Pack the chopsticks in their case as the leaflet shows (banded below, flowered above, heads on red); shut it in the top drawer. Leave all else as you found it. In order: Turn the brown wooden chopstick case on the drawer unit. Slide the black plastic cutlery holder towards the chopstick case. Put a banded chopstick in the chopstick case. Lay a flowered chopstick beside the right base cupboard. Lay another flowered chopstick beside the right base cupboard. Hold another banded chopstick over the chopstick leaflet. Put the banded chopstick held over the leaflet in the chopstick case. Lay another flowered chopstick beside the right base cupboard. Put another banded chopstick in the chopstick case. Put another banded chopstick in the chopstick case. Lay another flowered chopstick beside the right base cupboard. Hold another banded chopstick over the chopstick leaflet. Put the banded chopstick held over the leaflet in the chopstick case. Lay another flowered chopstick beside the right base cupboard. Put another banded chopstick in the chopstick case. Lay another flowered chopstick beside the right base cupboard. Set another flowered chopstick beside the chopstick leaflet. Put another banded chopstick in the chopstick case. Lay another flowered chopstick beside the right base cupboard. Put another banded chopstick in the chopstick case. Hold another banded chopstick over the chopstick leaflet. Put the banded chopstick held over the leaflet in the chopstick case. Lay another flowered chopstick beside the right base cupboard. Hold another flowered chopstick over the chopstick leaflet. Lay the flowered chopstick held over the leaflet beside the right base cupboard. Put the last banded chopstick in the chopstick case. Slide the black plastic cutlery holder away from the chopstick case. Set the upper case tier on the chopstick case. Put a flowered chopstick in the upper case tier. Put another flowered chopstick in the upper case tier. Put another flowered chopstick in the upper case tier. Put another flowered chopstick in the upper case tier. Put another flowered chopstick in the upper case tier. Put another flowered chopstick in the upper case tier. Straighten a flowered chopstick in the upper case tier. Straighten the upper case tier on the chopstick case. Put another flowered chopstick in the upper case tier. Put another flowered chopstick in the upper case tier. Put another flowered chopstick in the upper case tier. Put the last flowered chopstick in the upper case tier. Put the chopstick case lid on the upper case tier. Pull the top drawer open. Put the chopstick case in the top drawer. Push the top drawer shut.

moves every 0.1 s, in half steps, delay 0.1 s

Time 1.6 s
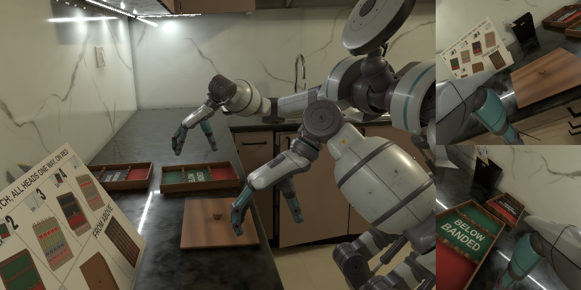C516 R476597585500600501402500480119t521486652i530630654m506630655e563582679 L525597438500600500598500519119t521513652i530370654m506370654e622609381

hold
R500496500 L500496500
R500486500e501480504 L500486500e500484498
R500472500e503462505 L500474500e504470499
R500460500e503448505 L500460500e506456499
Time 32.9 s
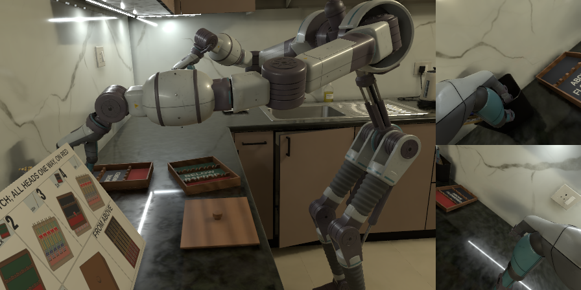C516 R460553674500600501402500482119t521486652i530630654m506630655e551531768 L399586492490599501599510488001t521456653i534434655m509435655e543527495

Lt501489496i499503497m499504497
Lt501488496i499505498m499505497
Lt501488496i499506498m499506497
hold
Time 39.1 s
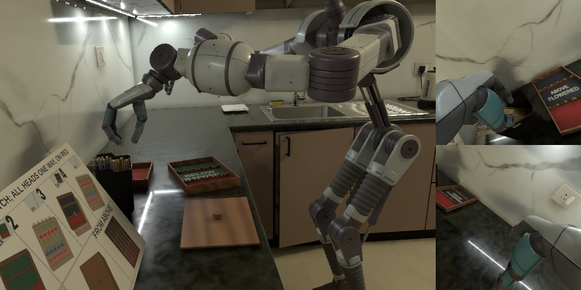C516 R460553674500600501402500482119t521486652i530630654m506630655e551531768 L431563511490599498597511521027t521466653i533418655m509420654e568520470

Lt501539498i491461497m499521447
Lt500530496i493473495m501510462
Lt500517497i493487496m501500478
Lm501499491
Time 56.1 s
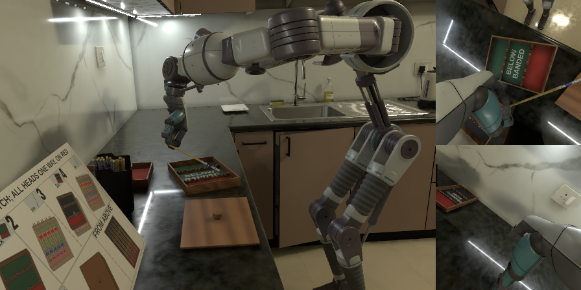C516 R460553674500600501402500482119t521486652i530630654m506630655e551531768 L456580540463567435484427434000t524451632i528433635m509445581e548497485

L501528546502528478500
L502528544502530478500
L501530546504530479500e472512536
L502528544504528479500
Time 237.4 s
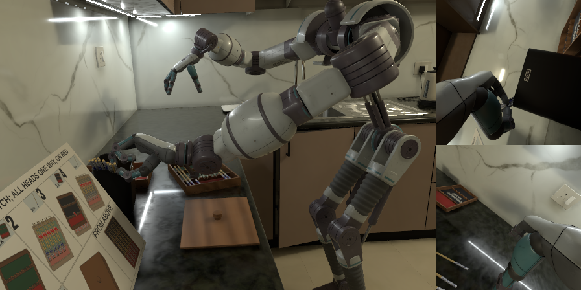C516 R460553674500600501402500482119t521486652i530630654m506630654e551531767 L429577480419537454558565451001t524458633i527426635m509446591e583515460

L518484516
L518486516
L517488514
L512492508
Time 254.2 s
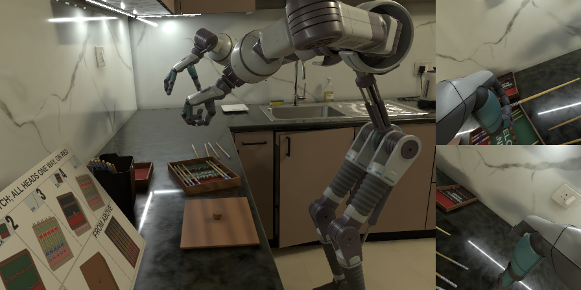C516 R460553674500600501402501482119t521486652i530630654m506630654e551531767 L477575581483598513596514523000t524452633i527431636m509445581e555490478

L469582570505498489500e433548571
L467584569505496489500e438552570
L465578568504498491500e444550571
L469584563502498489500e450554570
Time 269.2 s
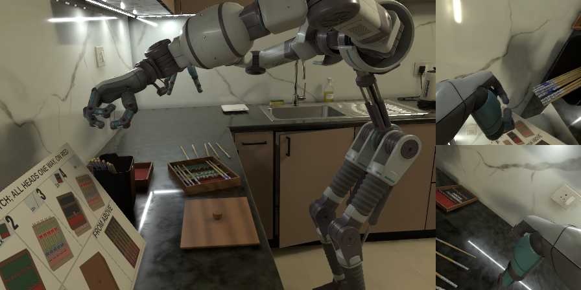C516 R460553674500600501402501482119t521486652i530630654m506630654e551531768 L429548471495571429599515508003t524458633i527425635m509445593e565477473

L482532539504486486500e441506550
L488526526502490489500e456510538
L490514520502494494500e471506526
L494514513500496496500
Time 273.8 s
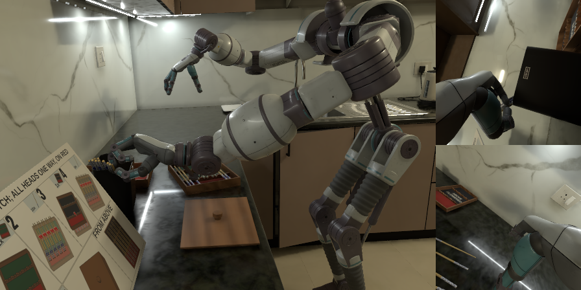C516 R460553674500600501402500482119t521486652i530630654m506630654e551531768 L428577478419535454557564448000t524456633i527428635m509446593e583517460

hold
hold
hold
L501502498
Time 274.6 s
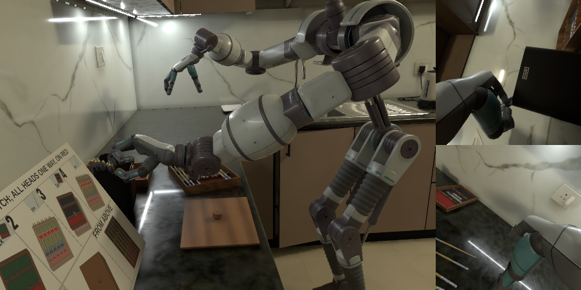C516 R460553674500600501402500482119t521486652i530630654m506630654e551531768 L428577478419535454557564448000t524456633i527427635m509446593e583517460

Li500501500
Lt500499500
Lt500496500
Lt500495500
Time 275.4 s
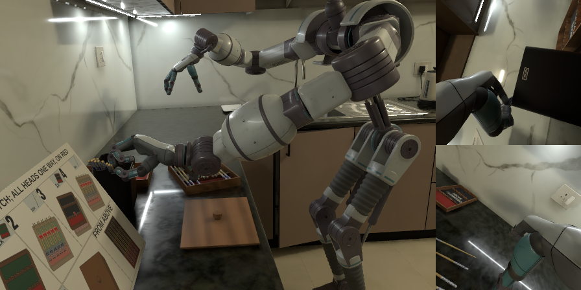C516 R460553674500600501402500482119t521486652i530630654m506630654e551531768 L428577478419535454557564448000t524451633i527428636m509446593e583517460

Lt501499498i501504498m500501496
hold
Lt500498499m500500496
Lt500499500i500502499m500500496
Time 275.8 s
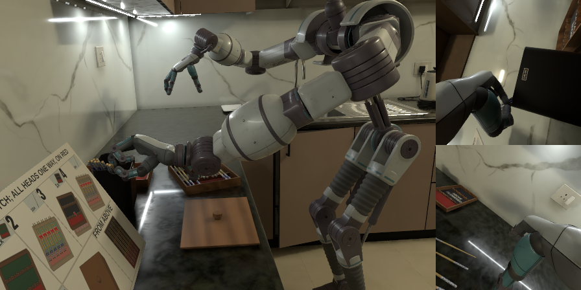C516 R460553674500600501402500482119t521486652i530630654m506630654e551531768 L428577478419535454557564448000t525450632i527430635m509446590e583517460

Lm500500496
hold
Li500501500m500499500
Li500499500m500500502
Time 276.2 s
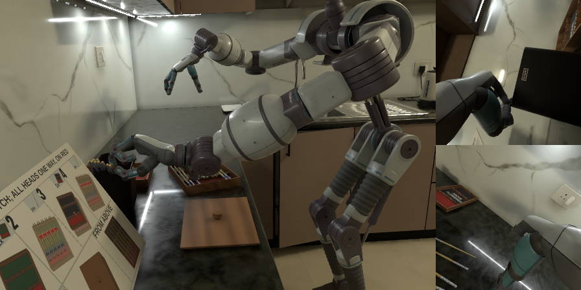C516 R460553674500600501402500482119t521486652i530630654m506630654e551531768 L428577478419535454557564448000t525450632i527430634m509446586e583517460

Lt500501500
Lt500502500i500499500
L499500497i500499500
hold
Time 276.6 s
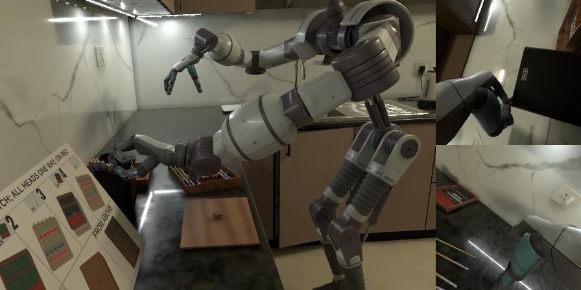C516 R460553674500600501402500482119t521486652i530630654m506630654e551531768 L428577478419535454557564448000t525451632i527429635m509446587e583517460

L502500501i500499500
L503498502
hold
hold
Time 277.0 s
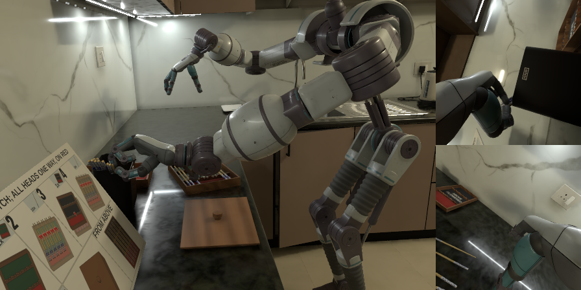C516 R460553674500600501402500482119t521486652i530630654m506630654e551531768 L428577478419535454557564448000t525452632i527428635m509446587e583517460

hold
hold
hold
hold
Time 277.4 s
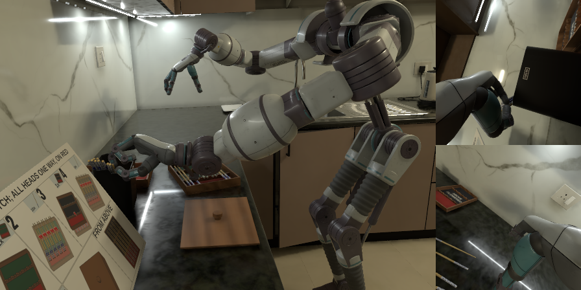C516 R460553674500600501402500482119t521486652i530630654m506630654e551531768 L428577478419535454557564448000t525452632i527428635m509446587e583517460

L501500503
hold
Lt500502500m500500502
Lt500503501m500500503
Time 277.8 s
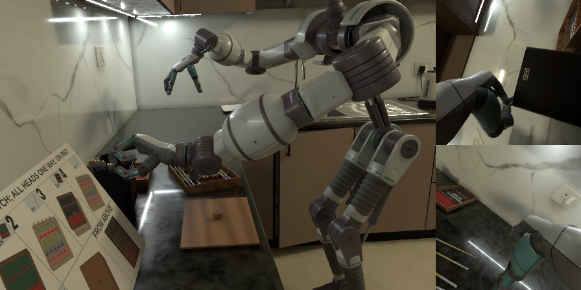C516 R460553674500600501402500482119t521486652i530630654m506630654e551531768 L428577479419535454557564448000t525452632i527428635m509446587e583517460

Lt500501501m500499505
Lt500497501i500503501
Li500504501
Lt499496500i500504500
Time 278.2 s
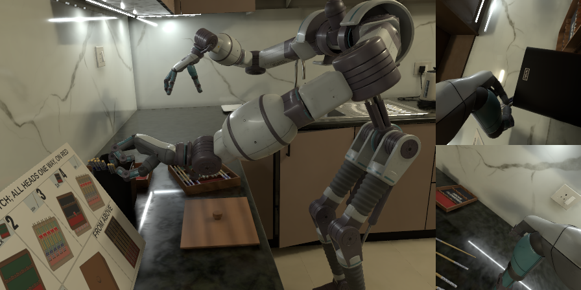C516 R460553674500600501402500482119t521486652i530630654m506630654e551531768 L428577479419535454557564448000t525453633i527428635m509446592e583517460

Lt500501500i500501499
Lt500499499i500502498m500500498
Li501502498m500501496
Lt500497499i500503499
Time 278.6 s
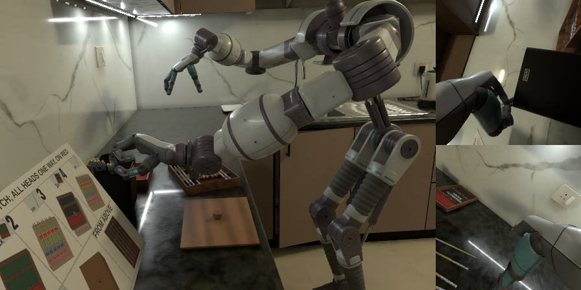C516 R460553674500600501402500482119t521486652i530630654m506630654e551531768 L428577479419535454557564448000t524451633i527430635m509445592e583517460

Lm500500496
Lm500500496
Lm500500496
L499500497i501503499m500500496
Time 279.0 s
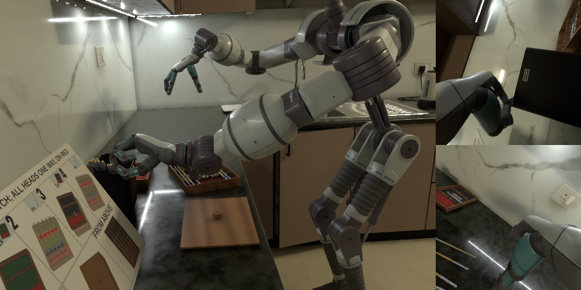C516 R460553674500600501402500482119t521486652i530630654m506630654e551531768 L428577479419535454557564448000t524450633i527431635m509446587e584517460

L502492489m500500496
L504484483
L504480479m500499497e510484492
L505476477t501498499
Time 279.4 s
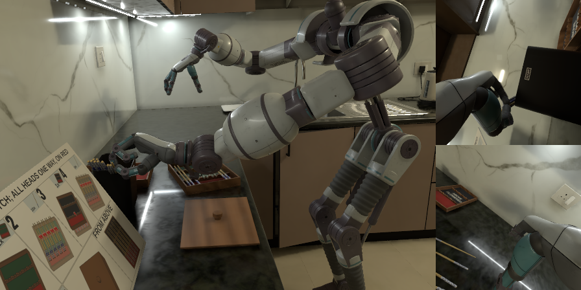C516 R460553674500600501402500482119t521486652i530630654m506630654e551531768 L428575477419535454557564448000t524450633i528432635m509446582e585516459

L506466468499498497500
L506454458502494494500
L507446452503494492500
L508446451500494493500e528466487
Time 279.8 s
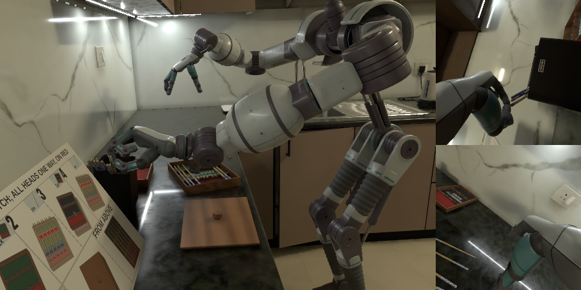C516 R460553674500600501402500482119t521486652i530630654m506630654e551531768 L430569470420537452559563450000t524450633i528432635m509445580e588512457

L507454457500494493500e521468490
L505464467e514476493
L504478476502496497500
L502480482
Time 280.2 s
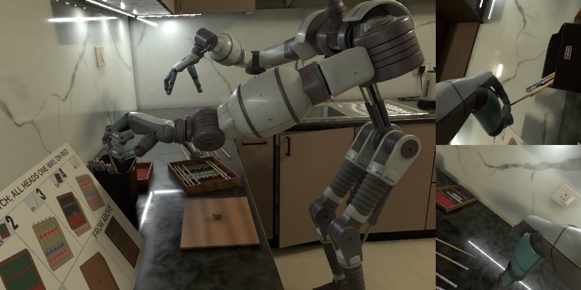C516 R460553674500600501402501482119t521486652i530630654m506630654e551531768 L431559462424541450564560452000t524450633i528432635m509445580e593506455

L502488489499498497500
L502494494
hold
hold
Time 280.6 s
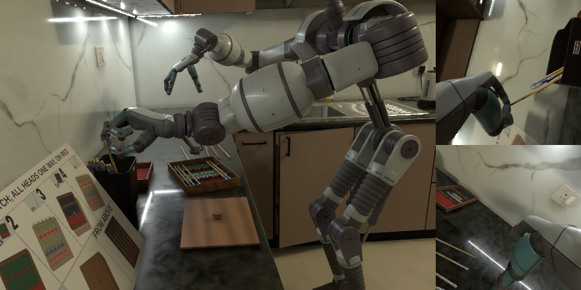C516 R460553674500600501402500482119t521486652i530630654m506630654e551531768 L432556459425542448565559453000t524450633i528432635m509445580e594505454

L503472473502496497500
L508444448502492494500
L509424434501492491500e524454492
L511430438502492489500e520450494
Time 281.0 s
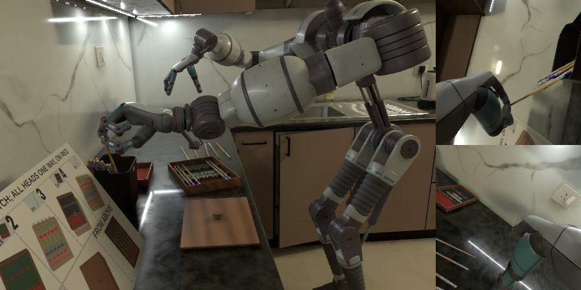C516 R460553674500600501402501482119t521486652i530630654m506630654e551531768 L432551453428544447568558455000t524450633i528432635m509445580e597502453

L510426437e518456495
L509436442500496496500e522466495
L506440447
L507452457501498498500i500502499
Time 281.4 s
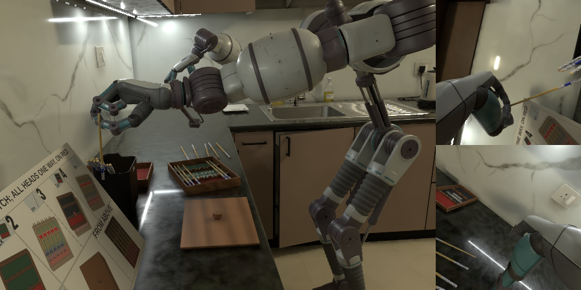C516 R460553674500600501402500482119t521486652i530630654m506630654e551531768 L435536441432547444572555458000t525450633i528432635m509445580e601494452

L506470468
L502474478
L501486487
L500490493
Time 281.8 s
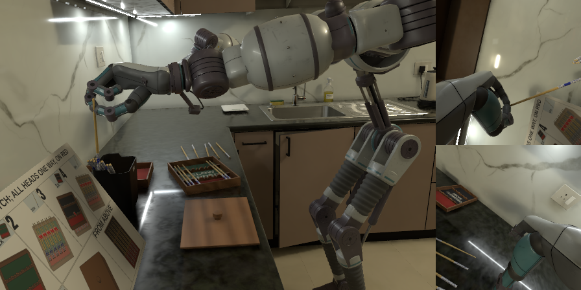C516 R460553674500600501402500482119t521486652i530630654m506630654e551531768 L436529433433548444573555459000t525450633i528432635m509445580e603491452

hold
L499498497
hold
L500500500
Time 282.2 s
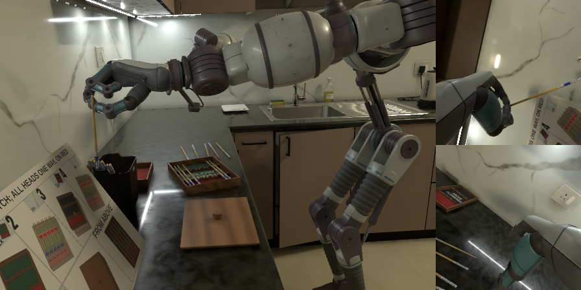C516 R460553674500600501402500482119t521486652i530630654m506630654e551531768 L436527432433548444573555459000t525450633i528432635m509445580e604491452

L503502507498500499500
L521514537491494496500
L541528569483488494500e519486496
L549538589477486488500e519492496
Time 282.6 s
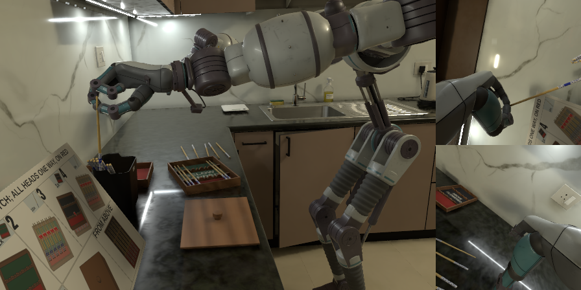C516 R460553674500600501402501482119t521486652i530630654m506630654e551531768 L438529437435547440575552459000t525450633i528432635m509445580e605489452

L550542592476486482500e509502497
L546540591476486478500e500504500
L542546589479486474500
L536536588480488473500e467490510
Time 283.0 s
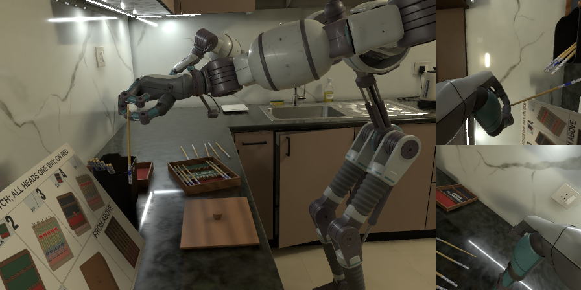C516 R460553674500600501402501482119t521486652i530630654m506630654e551532768 L449537455447543427584535459000t525450633i528432635m509445580e607490451

L536544585480490468500e462492511
L532538583481492466500
L528536578482494465500
L525536576485496464500
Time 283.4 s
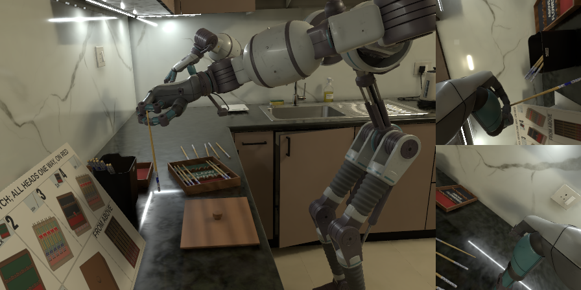C516 R460553674500600501402500482119t521486652i530630654m506630654e551531768 L457545471460542418591511461000t525450633i528432635m509445580e600488453

L521534573486498462500e443492522
L519532570488500464500
L519534567489502462500
L515530565491504463500
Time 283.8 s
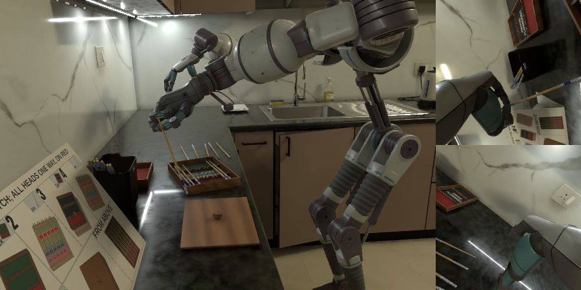C516 R460553674500600501402501482119t521486652i530630654m506630654e551531768 L462552485471542414591484461000t525450633i528432635m509445580e589485457

L514528564492506464500
L513528561492508464500e445470533
L512528558492508464500
L511528557495510463500
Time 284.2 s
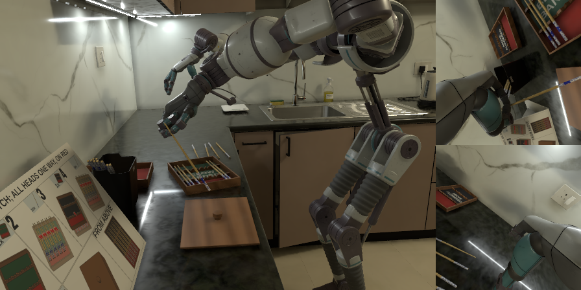C516 R460553674500600501402500482119t521486652i530630654m506630654e551531768 L465558498477542412581459459000t525450633i528432635m509445580e578481463

L509528556497512465500
L508526553497512465500
L508526553497514465500e453482536
L508526553498516466500e454480537
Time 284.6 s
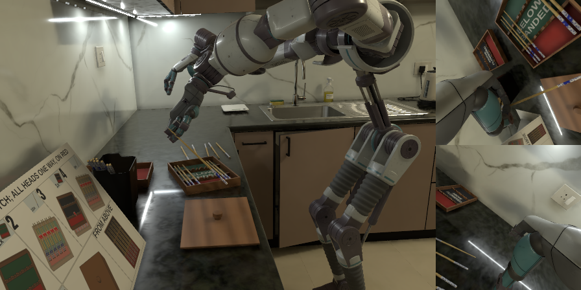C516 R460553674500600501402501482119t521486652i530630654m506630654e551531768 L468564509480544413564438454000t525450632i528432635m509445580e568477470

L507524552500516467500
L506522549500516467500
L506526549502518468500
L504524545502520468500
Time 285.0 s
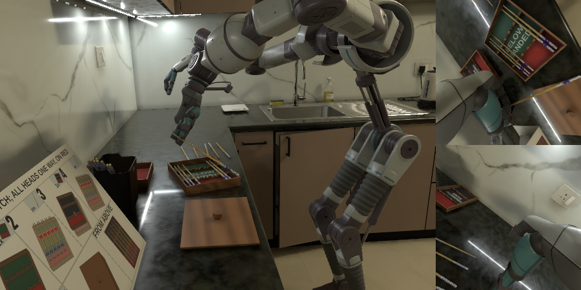C516 R460553674500600501402500482119t521486652i530630654m506630654e551531768 L469569520480548414542425448000t525449632i528432635m509445580e559474478

L504524545503520469500
L504522545503520469500
L504524545505520470500e469504530
L501522546504522472500
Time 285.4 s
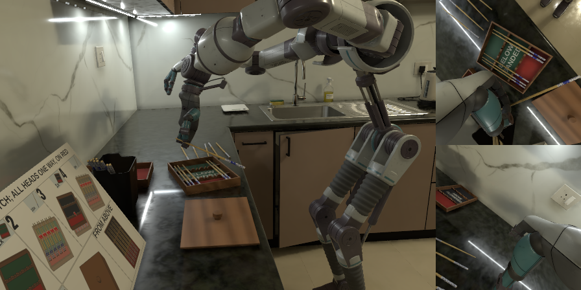C516 R460553674500600501402500482119t521486652i530630654m506630654e551531768 L470575530479554418516420443000t525449632i528432635m509445580e552476484

L501522543506522473500
L501522543507524471500
L502524542507524471500
L501522543509524472500
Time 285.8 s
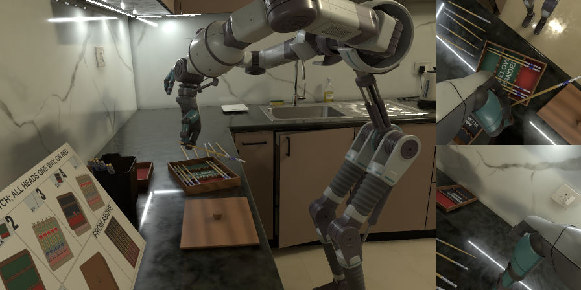C516 R460553674500600501402500482119t521486652i530630654m506630654e551531768 L470580540477562425489421439000t525449632i528432635m509445580e546478490

L499522542510522473500
L497522541510524473500e473518530
L497522541509524475500
L498520539511524476500
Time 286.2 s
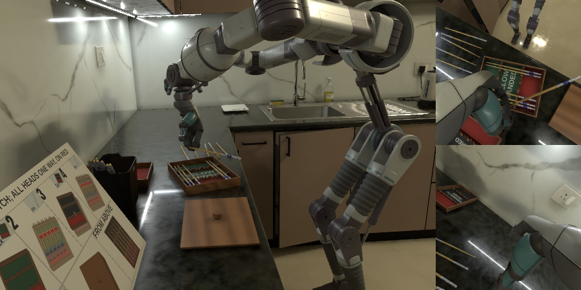C516 R460553674500600501402500482119t521486652i530630654m506630654e551531768 L470585549477571433464430438000t525449632i528432635m509445580e540483496

L498522539514524475500
L495522537514526475500
L495522537514526475500
L496522540514526478500
